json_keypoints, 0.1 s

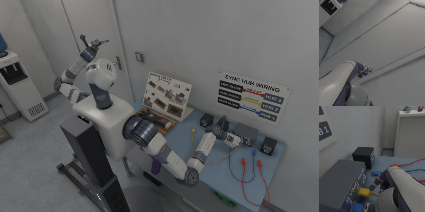R 592 -500 57, 64 -4 -76, -5 -100 0, 14, tips 15 27 124, 16 68 125, 7 44 69, -10 41 62, -21 40 56. L 443 462 615, 100 1 3, 0 -98 18, 96, tips 15 12 123, 21 -106 124, 4 -106 125, -13 -107 122, -28 -104 102. Base. Camera -348 -709 1068, 59 53 -62, 61 -79 -9
{"right": {"points": [514.7, -495.3, 148.8, 593.0, -482.6, 57.1, 591.1, -516.8, 57.2], "thumb": [15.1, 26.9, 123.6], "index": [15.7, 68.1, 125.4], "middle": [6.5, 44.3, 69.4], "ring": [-9.8, 41.0, 62.2], "little": [-21.2, 39.6, 56.5]}, "left": {"points": [323.5, 460.7, 611.1, 443.7, 404.8, 625.1, 443.3, 518.9, 604.3], "thumb": [15.0, 12.0, 123.1], "index": [21.1, -105.6, 124.2], "middle": [4.0, -106.2, 125.3], "ring": [-12.6, -106.9, 121.5], "little": [-28.2, -104.4, 102.2]}, "base": [0.0, 0.0, 0.000]}

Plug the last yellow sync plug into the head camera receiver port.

{"right": {"points": [491.2, -459.6, 164.8, 568.4, -441.6, 73.1, 569.0, -475.7, 73.2], "thumb": [15.1, 26.2, 124.7], "index": [14.7, 67.1, 125.4], "middle": [6.5, 44.3, 71.4], "ring": [-9.8, 41.0, 64.2], "little": [-21.2, 39.6, 58.5]}, "left": {"points": [323.2, 460.9, 611.1, 443.3, 404.9, 625.3, 442.9, 519.1, 604.4]}, "base": [0.0, -0.2, 0.000]}
